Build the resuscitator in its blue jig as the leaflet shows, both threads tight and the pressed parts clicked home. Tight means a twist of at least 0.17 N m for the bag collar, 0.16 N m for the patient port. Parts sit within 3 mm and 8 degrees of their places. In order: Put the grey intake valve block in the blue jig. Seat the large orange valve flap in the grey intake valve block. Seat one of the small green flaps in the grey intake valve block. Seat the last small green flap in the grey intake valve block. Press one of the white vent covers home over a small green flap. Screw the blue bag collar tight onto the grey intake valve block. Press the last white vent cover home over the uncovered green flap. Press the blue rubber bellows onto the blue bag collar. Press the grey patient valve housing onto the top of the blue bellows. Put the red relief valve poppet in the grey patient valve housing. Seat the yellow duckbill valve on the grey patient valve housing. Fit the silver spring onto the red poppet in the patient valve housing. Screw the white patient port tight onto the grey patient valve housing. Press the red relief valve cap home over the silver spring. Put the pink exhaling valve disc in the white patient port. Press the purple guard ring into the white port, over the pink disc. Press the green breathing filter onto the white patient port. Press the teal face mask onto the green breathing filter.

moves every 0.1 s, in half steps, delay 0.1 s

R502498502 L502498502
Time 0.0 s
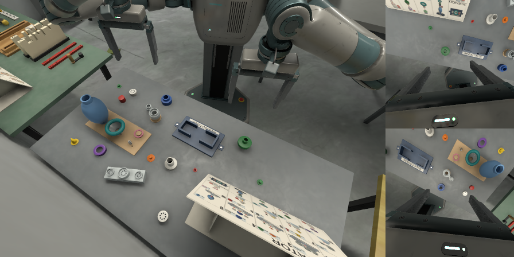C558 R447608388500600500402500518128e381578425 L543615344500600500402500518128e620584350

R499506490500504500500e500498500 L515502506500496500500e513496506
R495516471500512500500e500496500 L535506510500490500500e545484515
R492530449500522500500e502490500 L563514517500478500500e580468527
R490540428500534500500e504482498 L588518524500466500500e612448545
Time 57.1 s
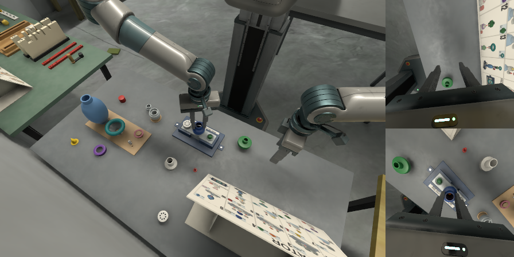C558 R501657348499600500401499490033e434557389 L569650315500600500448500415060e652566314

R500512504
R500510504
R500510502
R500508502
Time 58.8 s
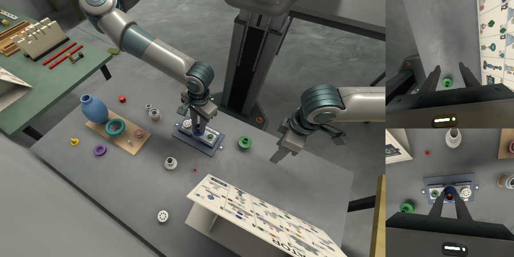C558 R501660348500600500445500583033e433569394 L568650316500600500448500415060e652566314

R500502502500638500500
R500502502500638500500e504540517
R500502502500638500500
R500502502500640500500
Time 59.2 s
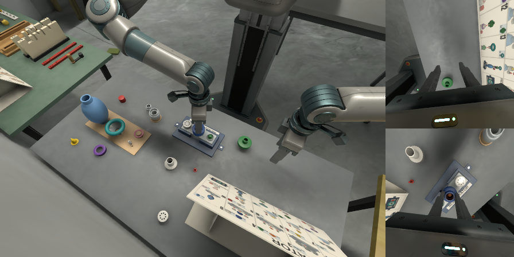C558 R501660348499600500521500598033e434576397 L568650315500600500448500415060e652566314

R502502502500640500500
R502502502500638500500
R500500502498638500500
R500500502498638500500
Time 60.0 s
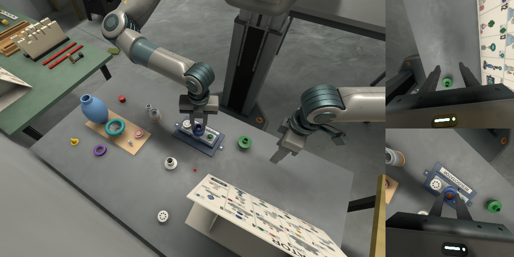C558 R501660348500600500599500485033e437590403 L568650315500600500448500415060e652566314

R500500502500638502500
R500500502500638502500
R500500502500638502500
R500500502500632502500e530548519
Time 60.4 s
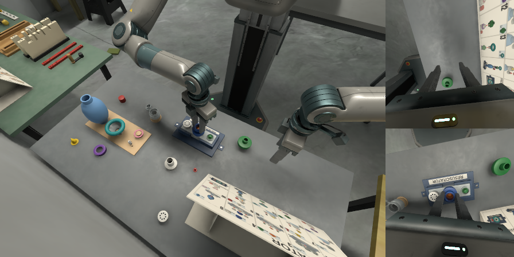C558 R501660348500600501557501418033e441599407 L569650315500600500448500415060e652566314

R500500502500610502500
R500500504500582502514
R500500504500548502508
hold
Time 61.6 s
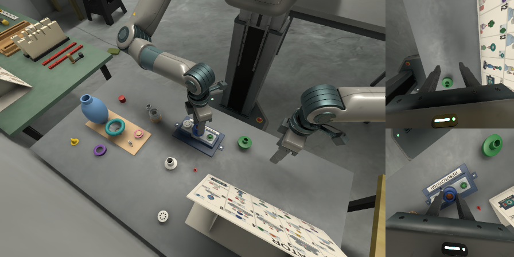C558 R501660348499600501541501409041e441601408 L568650315500600500448500415060e652566314

R502498502500366498500
R500498502500364498500
R500498504500364498500
R500498504500364498500
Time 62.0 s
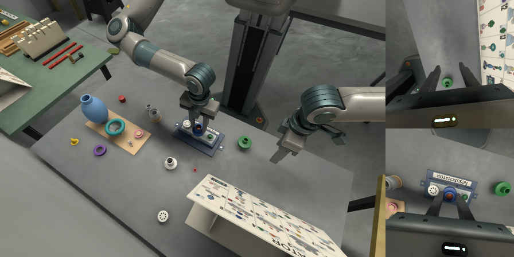C558 R501660348499600500597501475041e437590403 L568650315500600500448500415060e652566314

R500498502500366498500
R500498502502366500500
R498498502500366500500
R500498504500364500500
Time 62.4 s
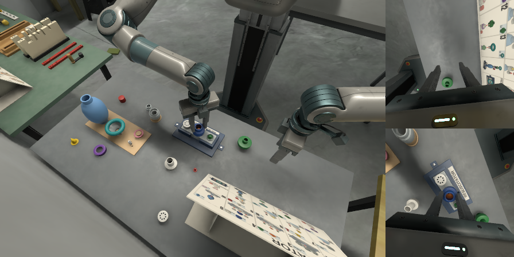C558 R501660348499600500590500543041e435584400 L568650316500600500448500415060e652566314

R500498502500364498500
R500496502502364498500
R500496502502366498500
R500498502500366500500
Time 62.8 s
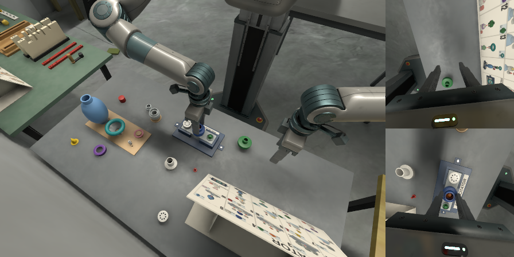C558 R501660348500600500523500597041e434575396 L568650316500600500448500415060e652566314

R500498502500366500500
R500498504500364500500
R500498504502364498500
R498498502502364498500e504458480
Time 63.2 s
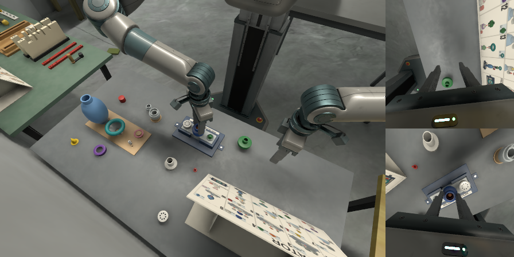C558 R501660348499600500456500590041e434570394 L568650315500600500448500415060e652566314

R498498502500364500500
R500498502500366500500
R500498502500366500500
R500498502502366500500
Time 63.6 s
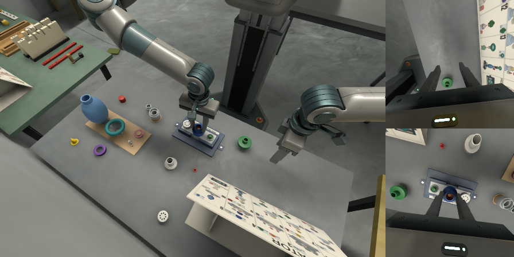C558 R501660348499600500405499531041e434563391 L568650315500600500448500415060e652566314

R500498502500364498500
R500498504500368498500
R500498504500390500500
R500498502500420500500
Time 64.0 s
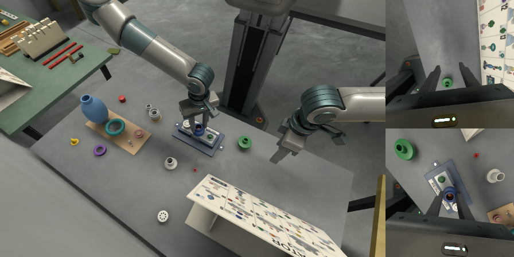C558 R501660348500600500411500454041e435557389 L568650315500600500448500415060e652566314

R500498502500454500500
hold
hold
R500498502500498500460
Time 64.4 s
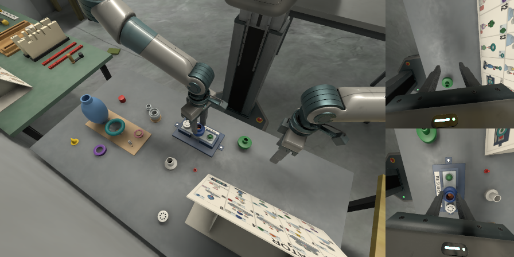C558 R501660348500600500433500425041e436555387 L568650315500600500448500415060e652566314

hold
hold
hold
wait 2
R500498502500544500500
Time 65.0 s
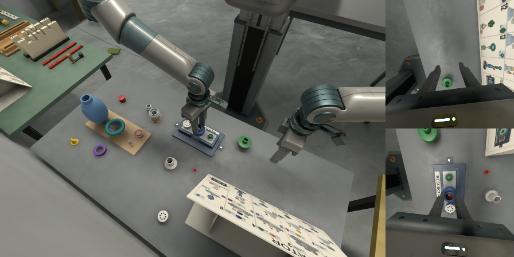C558 R501660348500600501434500425032e436555387 L568650315500600500448500415060e652566314

R500498502500588500500
R500498502498622502500e495524509
R500500504498632502500
R500500504500634500500
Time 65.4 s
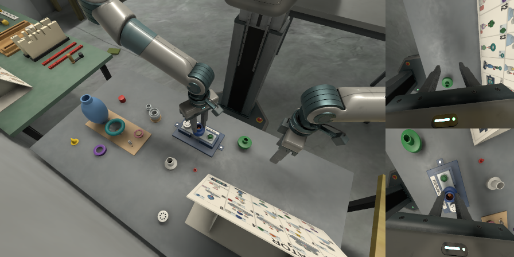C558 R501660348499600500406500465032e435558389 L568650315500600500448500415060e652566314

R500500504500634500500
R500500504500636500500
R500500504500636500500
R500500504500636500500
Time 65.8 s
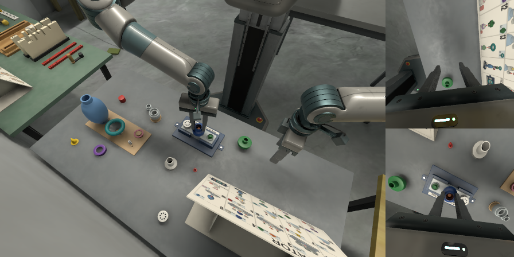C558 R501660348500600500405500533032e434563391 L568650315500600500448500415060e652566314

R500500504500634500500
R500500504500634500500
R500500504500634500500
R500500502500636500500
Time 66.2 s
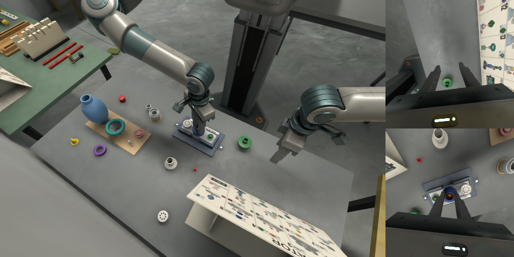C558 R501660348500600500457500590032e433569394 L568650315500600500448500415060e652566314

R500500502500636500500e504538515
R500500502500636500500
R500500502500634500500
R500500504500634500500
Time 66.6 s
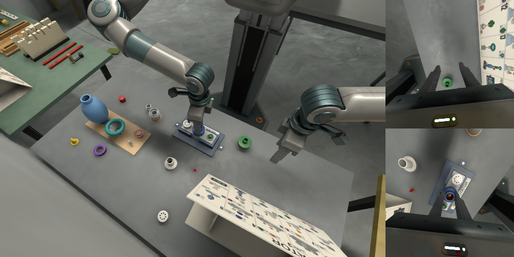C558 R501660348500600500543500590032e434578398 L568650315500600500448500415060e652566314

R500500504500634500500
R500500504500636500500
R500500502500636500500
R500500502500636500500
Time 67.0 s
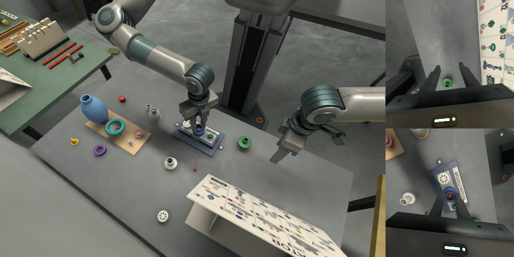C558 R501661348500600500595500532032e435586402 L568650315500600500448500415060e652566314

R500500502500634500500
R502500502500634500500
R502498502500634500500
R500498502500636500500
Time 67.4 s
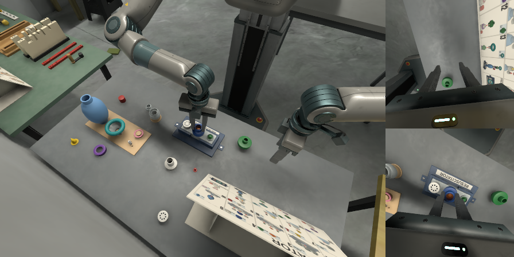C558 R501661348500600501594501465032e437592404 L568650316500600500448500415060e652566314

R500500502498636500500
R500500502498636502500e526548521
R500500504498630502500
R500498502500608500500
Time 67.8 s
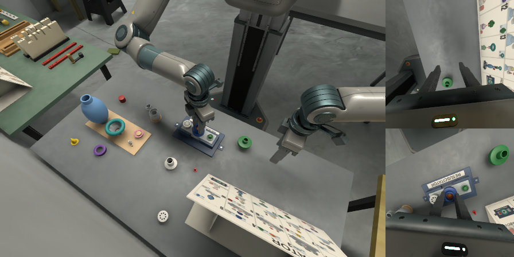C558 R501661348500600500540501408032e442601408 L568650316500600500448500415060e652566314

R500498502500580500514
R500498502500546500509
R500498502500522500500
R500498502
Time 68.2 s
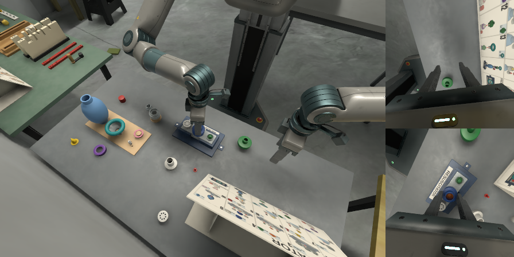C558 R501661348500600501487501401041e446607411 L568650315500600500448500415060e652566314

R500498502500494500500
R500498502500454500500
R500498502500410500500
R498498502498378500500
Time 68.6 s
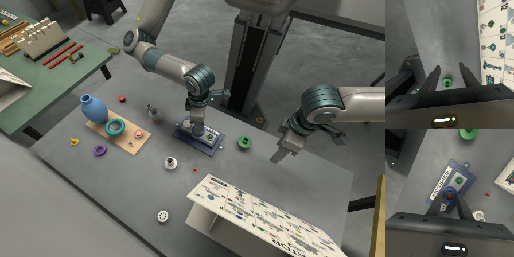C558 R501661348500600501499501400041e444605409 L568650315500600500448500415060e652566314

R500500504500364498500
R498498504500362498500
R500498504500360498500
R500498502500360498500
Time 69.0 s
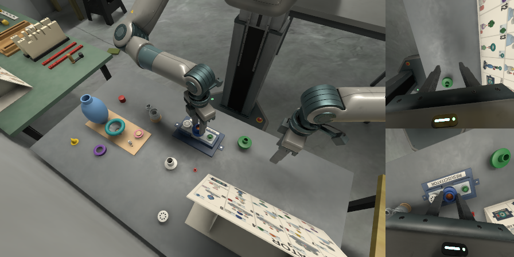C558 R501661348499600500562501422041e440598407 L568650315500600500448500415060e652566314

R500498502500360498500
R500498502500360500500
R500498502500360500500
R500498502500360498500
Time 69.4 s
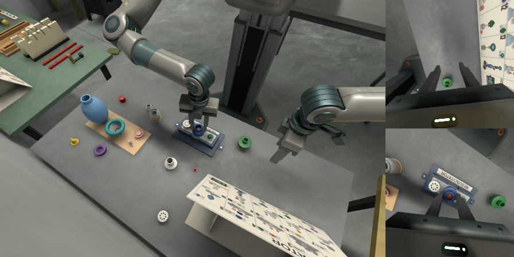C558 R501661348499600500600501492041e436589403 L568650315500600500448500415060e652566314

R500496502502360498500
R498496504502360498500
R500496502500366500500
R500498502500388498500
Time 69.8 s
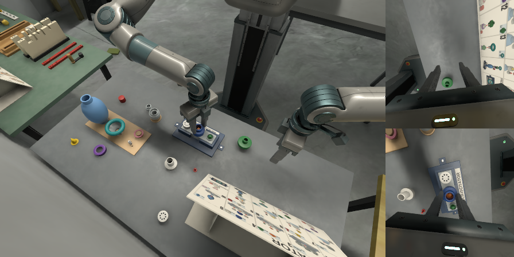C558 R501661348499600501573500568041e434581399 L568650315500600500448500415060e652566314

R500498502500418498500
R500498502500452500500
R500498504500478500500
hold
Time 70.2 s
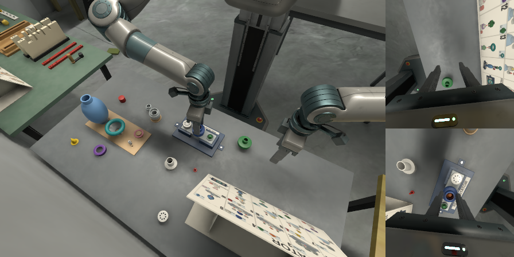C558 R501661348500600500528500596041e434576397 L568650315500600500448500415060e652566314

R500498502500498500460
hold
hold
hold
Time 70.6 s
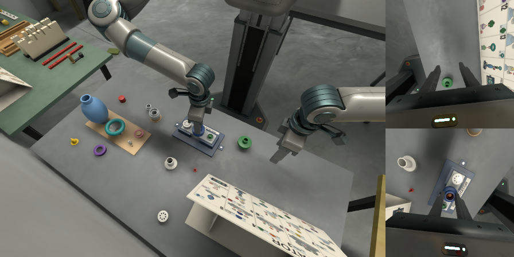C558 R501661348499600501524500597033e434576397 L568650315500600500448500415060e652566314

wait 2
R500498502500546500504e500508504
R500500502500590500500
R498500504500624500500
R500500504498632500500
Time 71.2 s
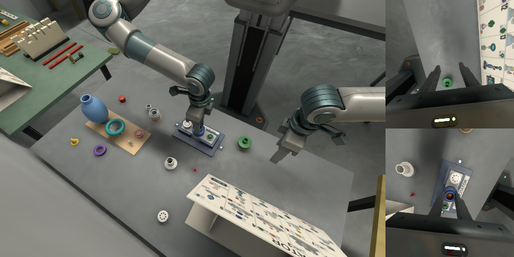C558 R501661348500600501552499585033e434579398 L568650315500600500448500415060e652566314

R500500504498636502500
R500500504500632502500
R500500502500616500500
R500500502500596500500
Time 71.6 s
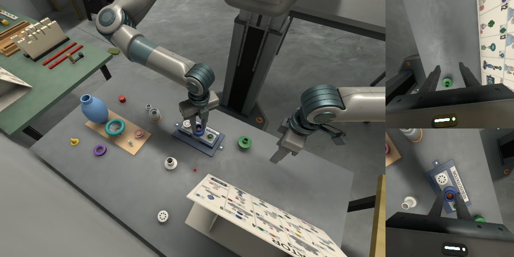C558 R501661348500600500594500533033e435585401 L568650316500600500448500415060e652566314

R500500504500580500500
R500500504500574502500
R500500504500572502500
R500500504500570502500
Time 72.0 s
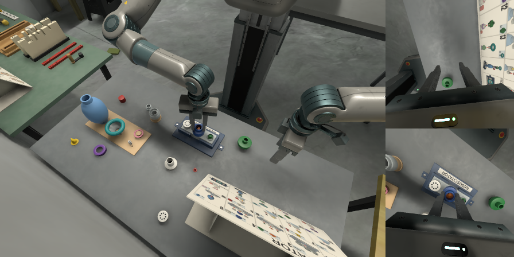C558 R501661348500600500598500481033e436590403 L568650315500600500448500415060e652566314

R500500504500570500500
R500500504500570500500
R500500504502572500500
R500500504502570500500
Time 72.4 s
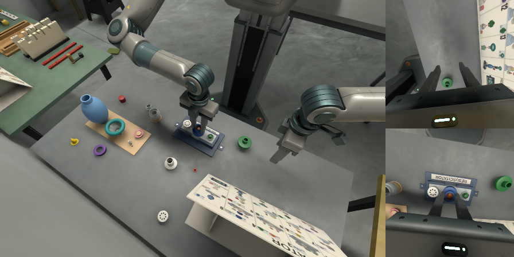C558 R501661348500600500579500439033e438596406 L568650315500600500448500415060e652566314

R500500502500558500500
R500498502500542502500
R500498502500530502500
R500498502500524500500
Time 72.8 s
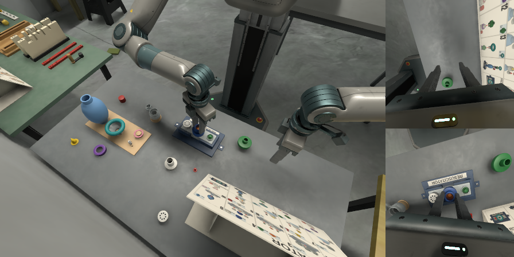C558 R501661348500600500558500418032e440599407 L569650316500600500448500415060e652566314

R500498502500524500500
R500498502500526500500
R500498502500526500500
R500498502500526500500
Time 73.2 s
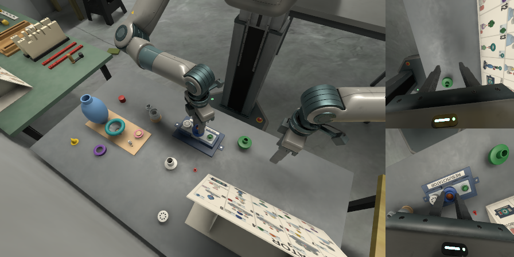C558 R501661348500600501545501410032e441601408 L568650315500600500448500415060e652566314

R500498502500526500500
R500498502500496500500
hold
hold
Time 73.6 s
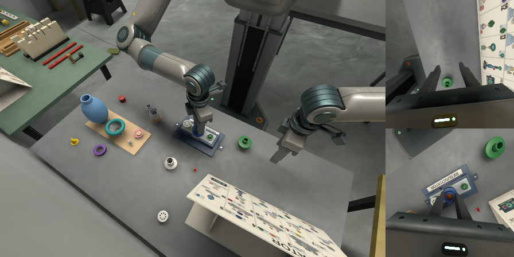C558 R501661348500600501537501407032e442602408 L568650316500600500448500415060e652566314

hold
hold
R500498502500498500514
R500498502500498500510
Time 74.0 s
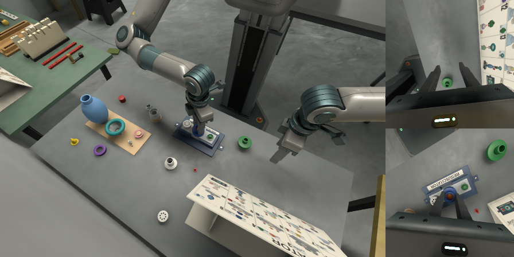C558 R501661348500600501541501409034e442601408 L568650315500600500448500415060e652566314

hold
hold
hold
hold
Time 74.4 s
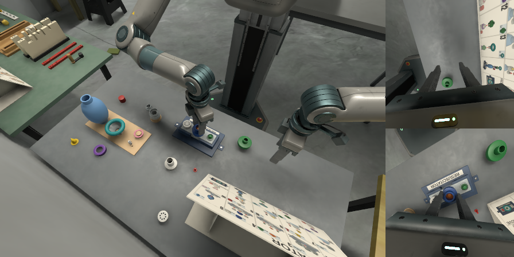C558 R501661348500600501542501409042e442601408 L568650315500600500448500415060e652566314

R500494504
R500478504
R498458502500500500506
R500436502e479452475
R500424502500500500505e473436469
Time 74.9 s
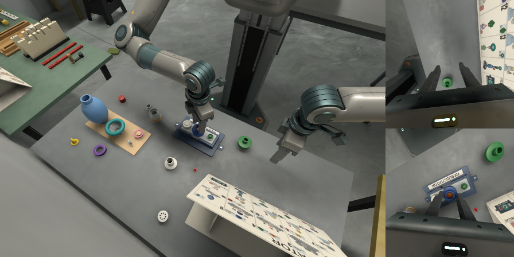C558 R501656348500600501542501409048e440598406 L568650316500600500448500415060e652566314

R500428502e472430467
R500446504e477438473
R500466504e486458482
Re493478491
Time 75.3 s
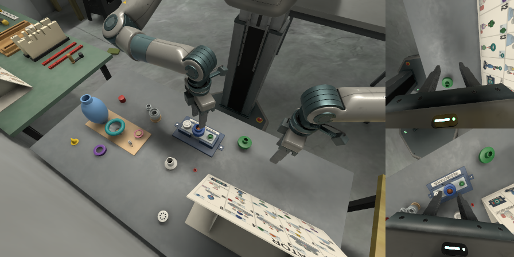C558 R501646349499600501542501409049e436587402 L568650315500600500448500415060e652566314

R500494502
hold
hold
hold
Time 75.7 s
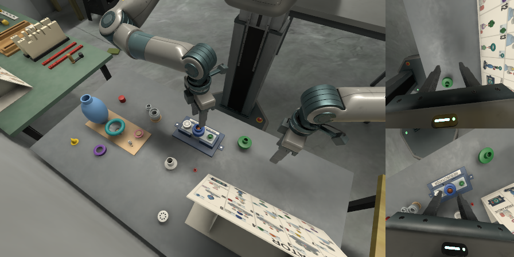C558 R501645348500600501542501409049e436586401 L568650316500600500448500415060e652566314

B502501505
B506505518
B512510535
B517514550
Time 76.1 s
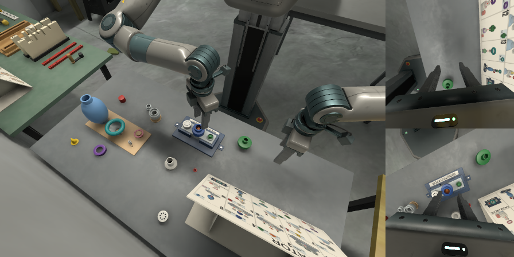C558 R506645343500600501547501411049e439587391 L576649313500600499452500412060e660567316

B521517561
B523518566
B522518565
B520516559
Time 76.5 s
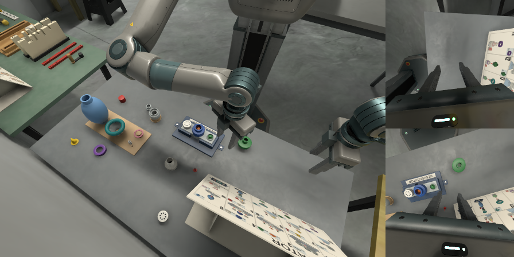C558 R528645323499600501560501420049e450587366 L601650306500600500468500405060e679566322

B516513548
B511509532
B505504515
hold
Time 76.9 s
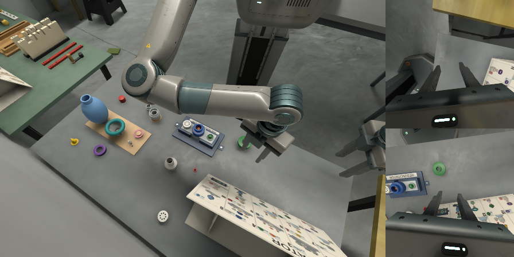C558 R546645312499600501570502429049e466586340 L621650304499600500480500402060e699566331

hold
hold
hold
hold
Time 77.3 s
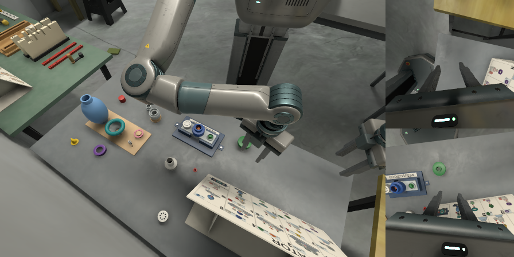C558 R545645313499600501570501429049e466586340 L620649305500600500480500402060e699566331

hold
hold
hold
R479488510500494500500
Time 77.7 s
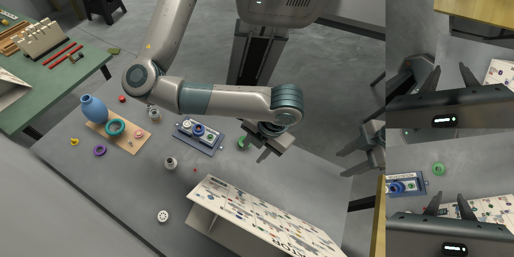C558 R545645313499600501570501429049e466586340 L620650304500600500480500402060e699566331

R458478515500488500500
R427466520500476500500
R405460524500466500500
R389460520500458500500
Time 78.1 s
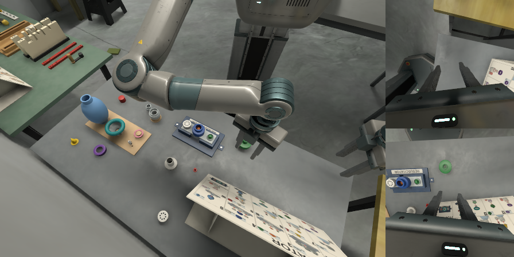C558 R535641315499600501578501437049e456583343 L620650304500600500480500402060e699566331

R382464515500454500500
R379470505500454500500
R378476495500454500500
R377486482500454500500
